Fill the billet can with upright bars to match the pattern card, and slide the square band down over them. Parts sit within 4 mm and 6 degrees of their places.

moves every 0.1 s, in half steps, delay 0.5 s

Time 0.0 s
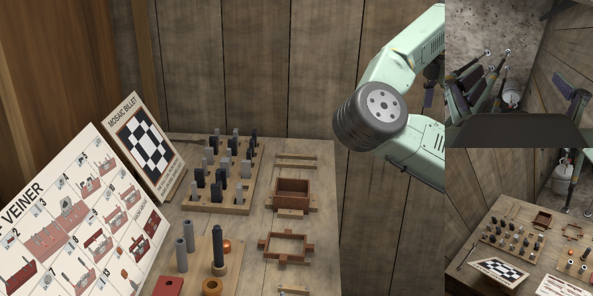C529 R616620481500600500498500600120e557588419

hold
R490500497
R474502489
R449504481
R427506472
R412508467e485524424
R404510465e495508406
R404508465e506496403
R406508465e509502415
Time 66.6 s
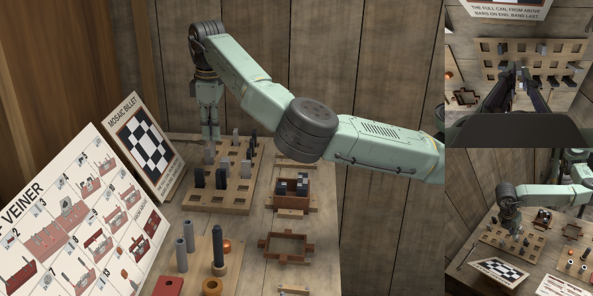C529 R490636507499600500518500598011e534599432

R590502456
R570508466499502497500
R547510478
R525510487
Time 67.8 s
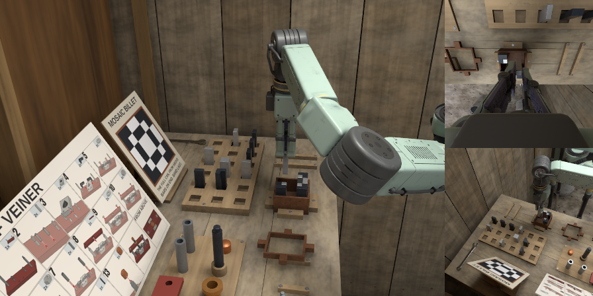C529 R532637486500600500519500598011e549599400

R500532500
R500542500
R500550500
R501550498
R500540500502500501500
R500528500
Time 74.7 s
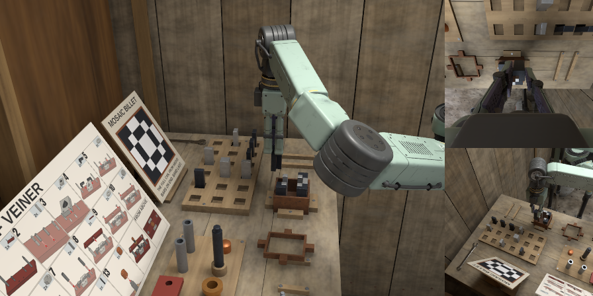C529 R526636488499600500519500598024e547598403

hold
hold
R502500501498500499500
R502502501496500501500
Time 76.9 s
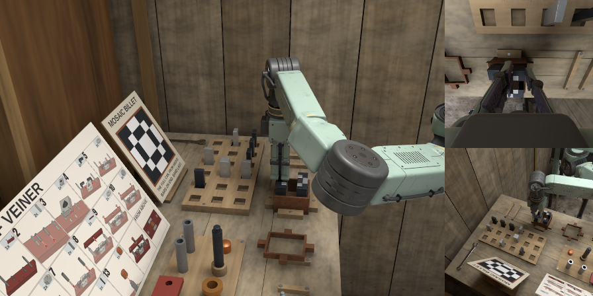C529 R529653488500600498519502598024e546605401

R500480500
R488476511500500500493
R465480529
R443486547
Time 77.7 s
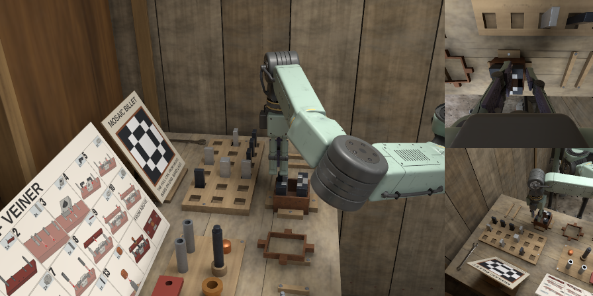C529 R527650489500600498519502598025e545604402

R412502570
R414502569503500503500
R418502566
R431506555
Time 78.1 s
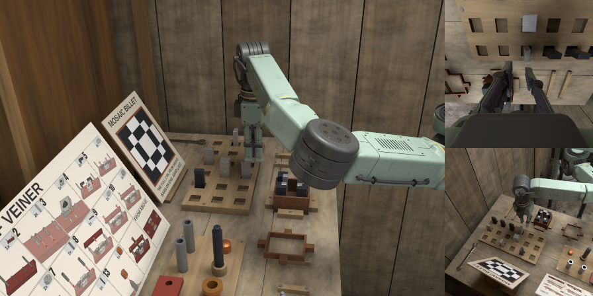C529 R512647502501600498519502598024e538602416

R449510540501500503500
R467512525
R484510511
R494508504
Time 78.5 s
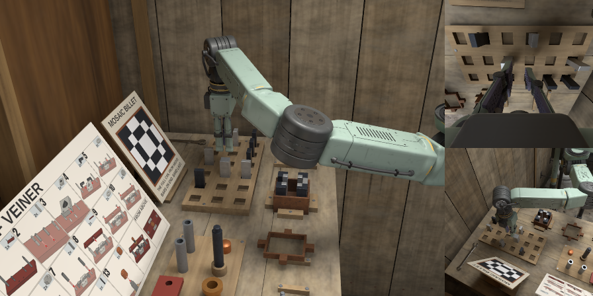C529 R494648517501600499519501598024e532604435

R497504501
hold
hold
hold
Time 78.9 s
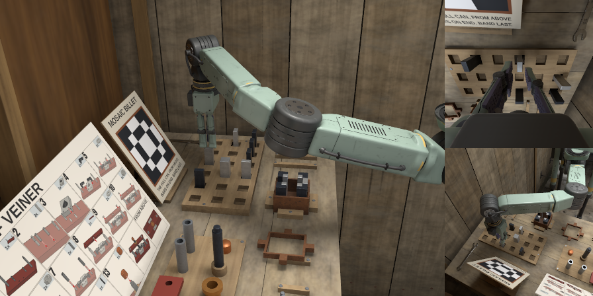C529 R485650525501600500519500598024e530606449

hold
R500510500
R500520500500500500495
R500520500
R500512500
R500506500
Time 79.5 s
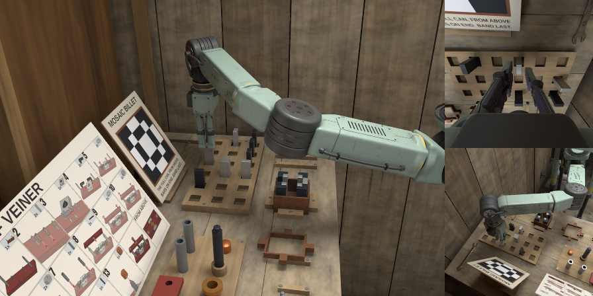C529 R484650525500600500519500598024e530606449

hold
hold
R500498500500500500481
hold
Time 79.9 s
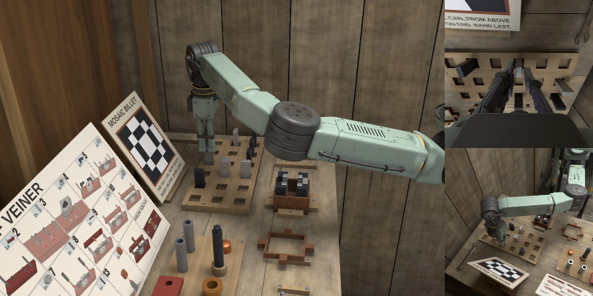C529 R484653525500600500519500598019e529607449

hold
hold
hold
hold
hold
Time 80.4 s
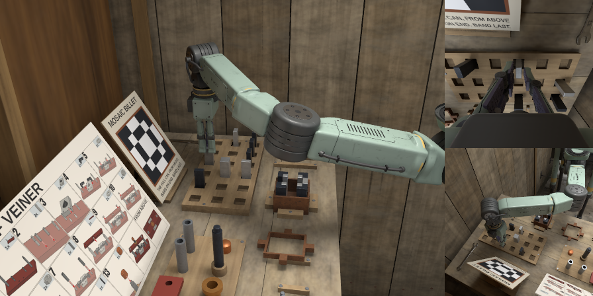C529 R484654525500600500519500598019e529608449

hold
R500498500
R500486500
R500470500
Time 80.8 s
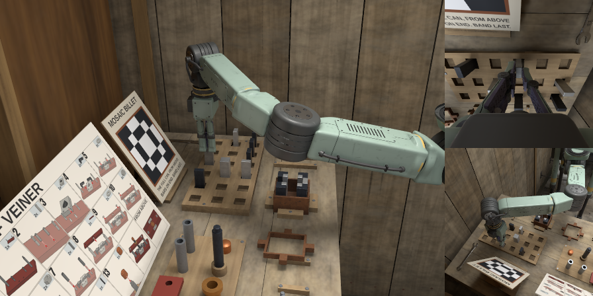C529 R484654525500600500519500598012e529608449

R503444497
R509424492
R523422476
R541438457
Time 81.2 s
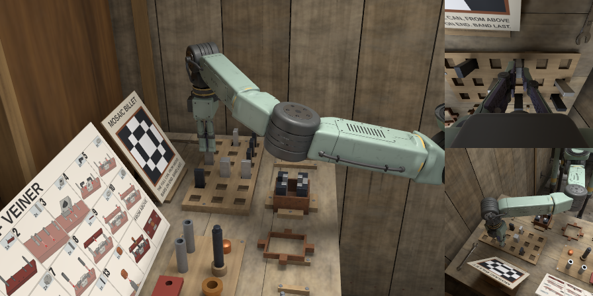C529 R484654525500600500519500598011e529608449

R558466437
R573486425
R579496420
R582498417
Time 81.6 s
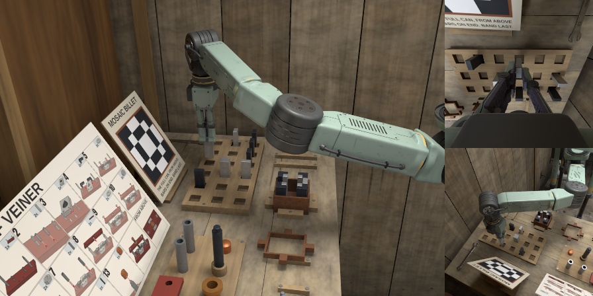C529 R485643525500600500519500598011e531603449

R579500418
R579502418e542500409
R579502418e548500410
R579500418
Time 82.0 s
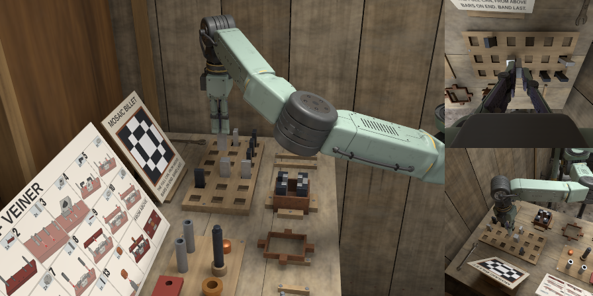C529 R496635513499600500519500598011e534598434

R578500422
R572502427
R557506441
R538510460
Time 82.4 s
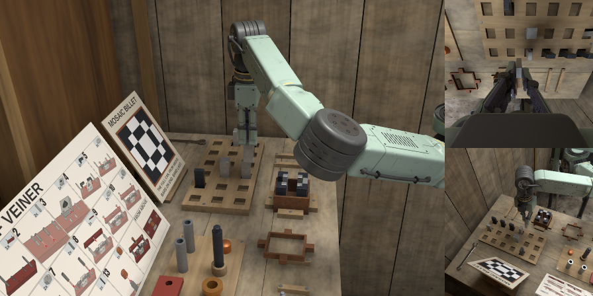C529 R512635495499600500519500598011e542598413

R522510478
R512510489
hold
hold
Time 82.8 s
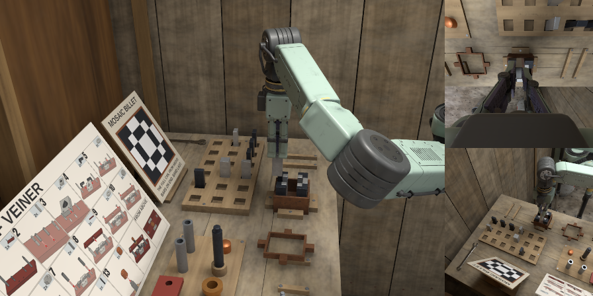C529 R528635479499600500519500598011e552599395

hold
R500500500
hold
hold
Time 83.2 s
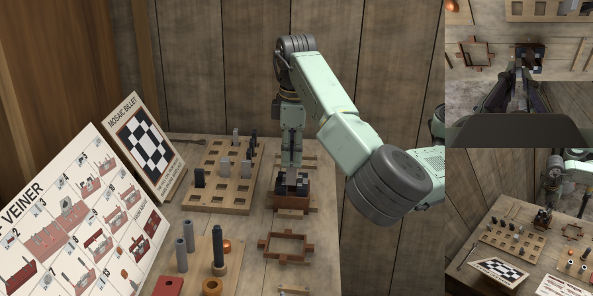C529 R534637473500600500519500598011e557602389

R498502499
R498504499
R500508500
R500512500e503500497
R500520500e513488494
R500528500e520478492
R500536500e513490492
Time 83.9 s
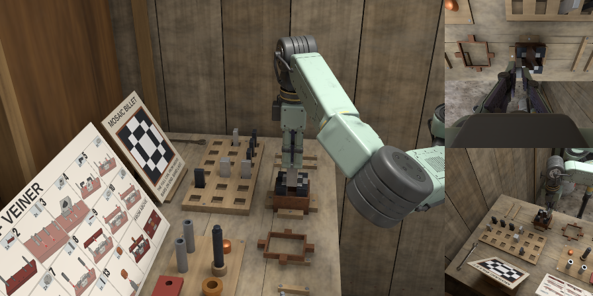C529 R534638473500600500519500598011e557602389

R500540500e502510492
R500544500e497520495
R500544500e497518495
R500532500
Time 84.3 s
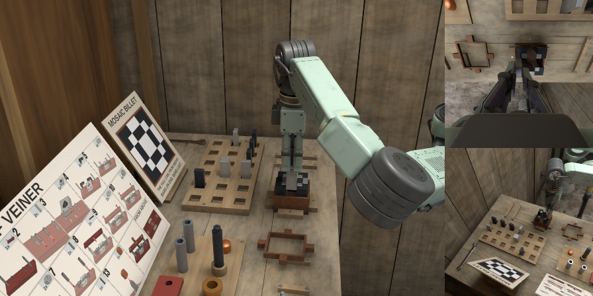C529 R534640473500600500519500598011e558602388

R500516500
hold
hold
R500500500501500498510
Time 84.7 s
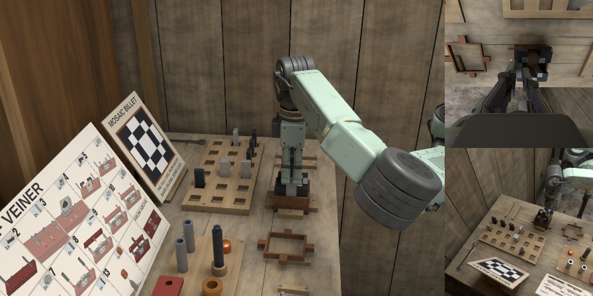C529 R534649473500600500519500598011e559602387

R500500500501500498507
R500500500500500500500
hold
R500498500
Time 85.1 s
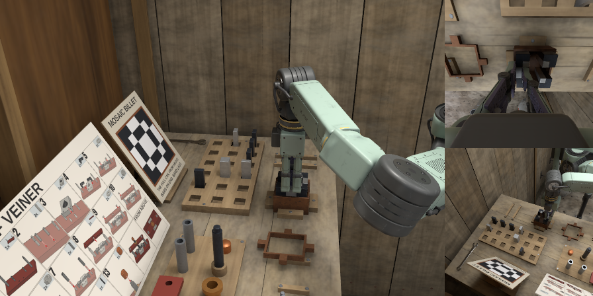C529 R534653473500600500519500598011e559604386

R500488500
R495476503500500500505
R470474513
R444482524
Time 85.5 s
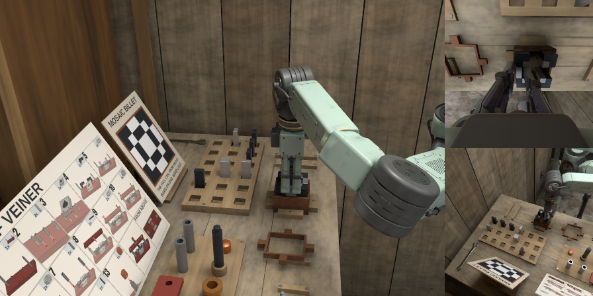C529 R534653473500600500519500598018e559604386

R417490534
R403492540
R395496544
R395500544
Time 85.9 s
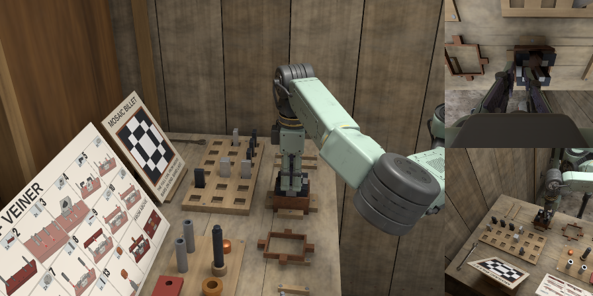C529 R533651473500600500519500598019e559603387

R395500544
R395500546
R400502543
R405504541
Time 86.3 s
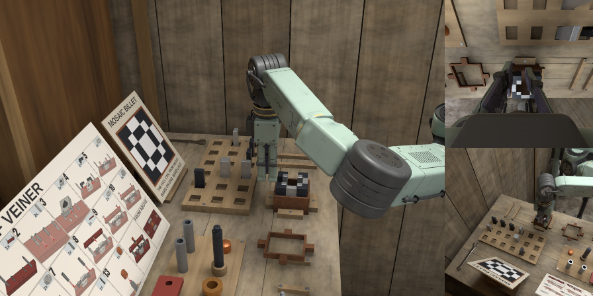C529 R518648480501600500519500598023e550602397

R425508530
R449512521
R471512512
R485512506
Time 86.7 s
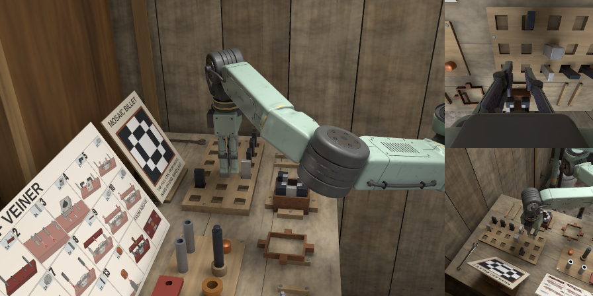C529 R496648489501600500519500598024e540603412

hold
hold
R500500500
hold
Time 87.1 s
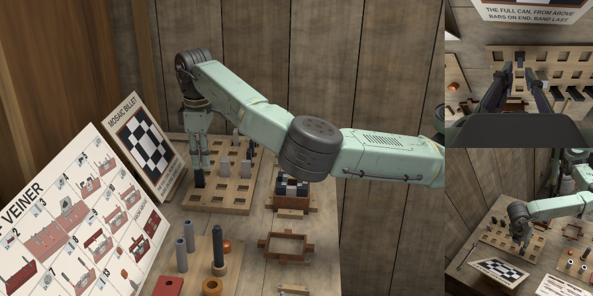C529 R480649496501600500519500598023e534605426

hold
R500510500
R498518499500500500495
R498518499
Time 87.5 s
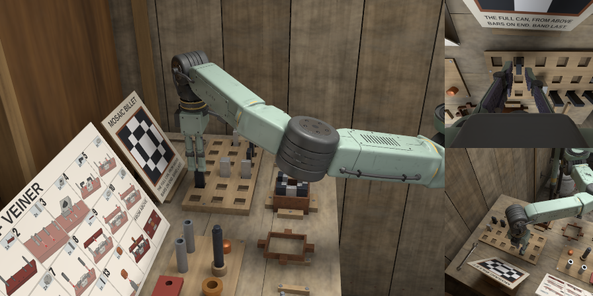C529 R479651497500600500519500598023e533605427

R500512500
hold
hold
R500500500500500500481
hold
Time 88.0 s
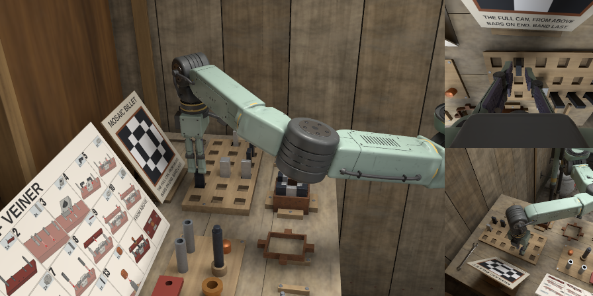C529 R478652497500600500519500598023e533606426

hold
hold
hold
hold
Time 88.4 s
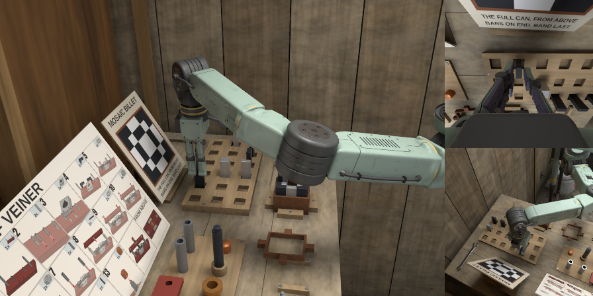C529 R478654497500600500519500598018e533607426

R500498500
R500486500
R500470500
R503444499
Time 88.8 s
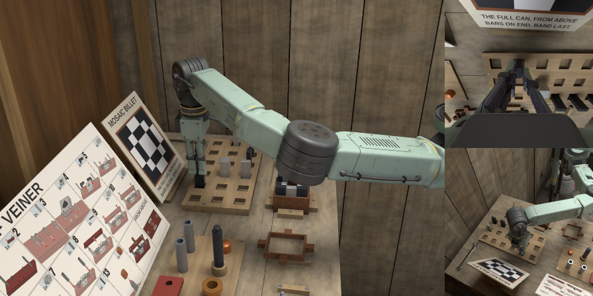C529 R478654497500600500519500598012e533607426

R511426497
R529426495
R549440491
R576462485
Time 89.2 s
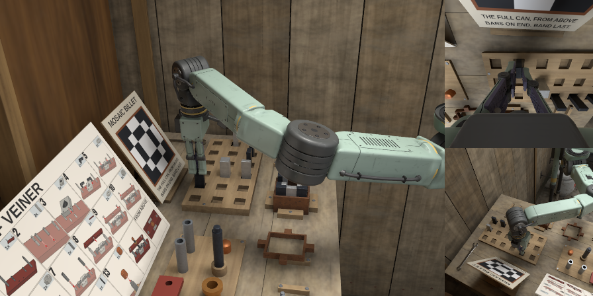C529 R478653497500600500519500598011e533607426

R595482480e532480439
R606496478e536484434
R612498478
R612500480
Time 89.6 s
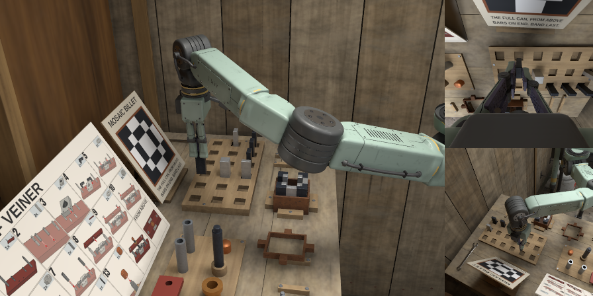C529 R481640496500600500519500598011e535600427

R612500480
R610502479
R602502478
R579506484
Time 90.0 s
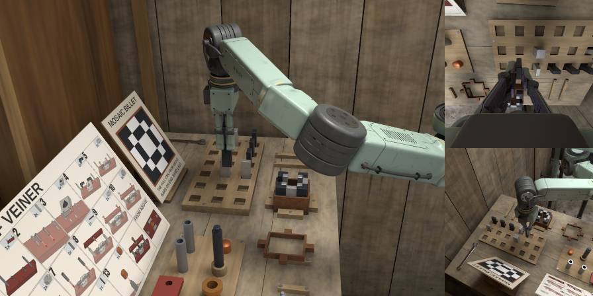C529 R500635492499600500519500598011e541596415

R556508489e519496479
R531510495
R515510499
hold
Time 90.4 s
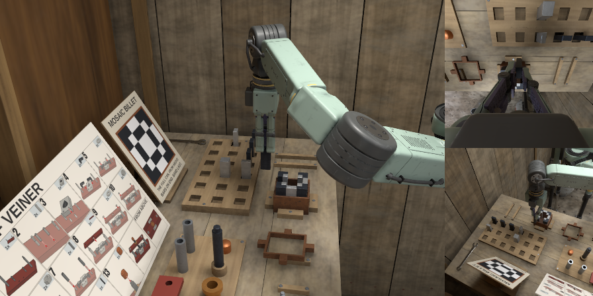C529 R523635487499600500519500598011e549594403

hold
hold
hold
hold
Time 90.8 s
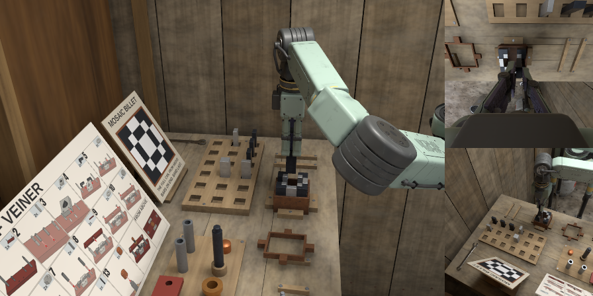C529 R535636485500600500519500598011e553594398

R500502500
R500504500
R500508500
R500512500
R500520500
R500528500
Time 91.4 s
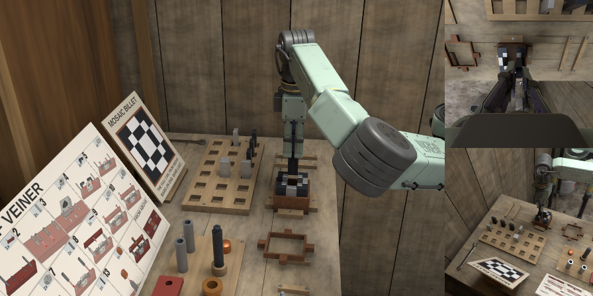C529 R536637485500600500519500598011e553594398

R500536500
R500542500
R500544500
R502542501
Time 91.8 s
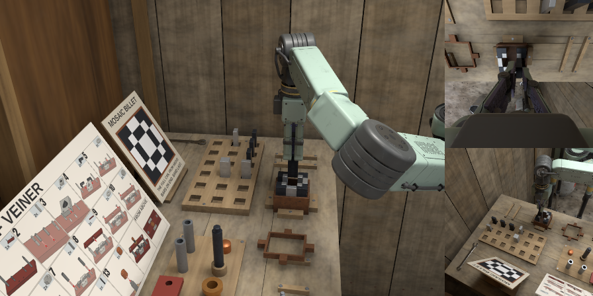C529 R536640485500600500519500598011e553595397

R500530500
R500516500
hold
hold
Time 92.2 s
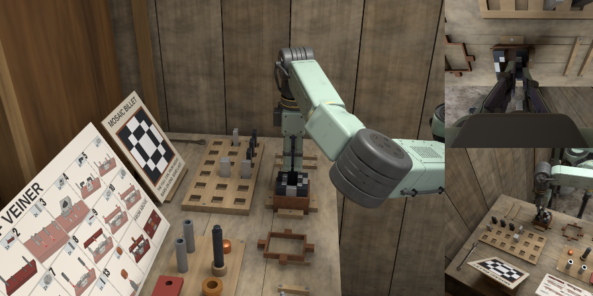C529 R536648485500600500519500598011e552598397

hold
R500500500500500500510
R500500500500500500507
hold
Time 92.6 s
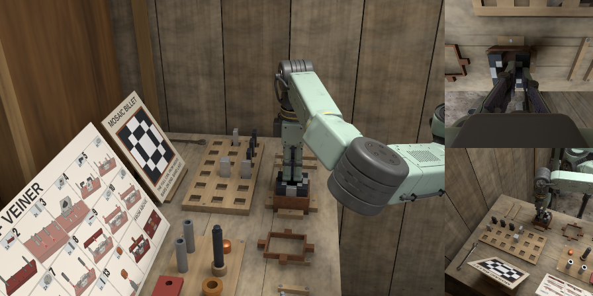C529 R536653485500600500519500598011e551601396

hold
R500494500
R500482500
R493474516500500500518
R478478543
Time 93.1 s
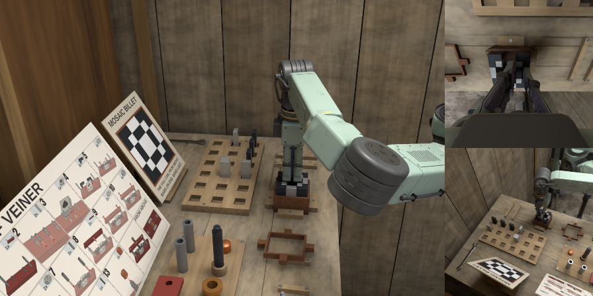C529 R536653485500600500519500598018e551601396

R464486570
R454492590e453478588
R448492601
R448496601
